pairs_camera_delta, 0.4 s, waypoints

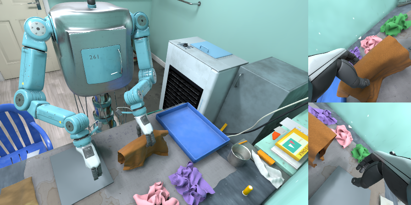R -245 285 737, -9 77 64, 53 58 -62, 28, tips 15 25 124, 21 68 126, 4 68 125. L -47 184 849, -7 79 61, -67 -49 56, 49, tips 16 -12 125, 21 -76 125, 5 -77 126. Base. Camera 814, 9 -77 -64

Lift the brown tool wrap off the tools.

R: position x=+0 y=+0 z=+0 grip=-1 thumb thumb_x=+0 thumb_y=+0 thumb_z=+0 index index_x=+0 index_y=+0 index_z=+0 middle middle_x=+0 middle_y=+0 middle_z=+0 | L: position x=+0 y=-1 z=+0 rotation rx=+0.0 ry=+0.1 rz=+0.1 grip=-15 thumb thumb_x=+1 thumb_y=-17 thumb_z=-2 index index_x=-1 index_y=+10 index_z=-1 middle middle_x=+0 middle_y=+7 middle_z=-2 | base forward=+0 left=+0 turn_left=+0.0
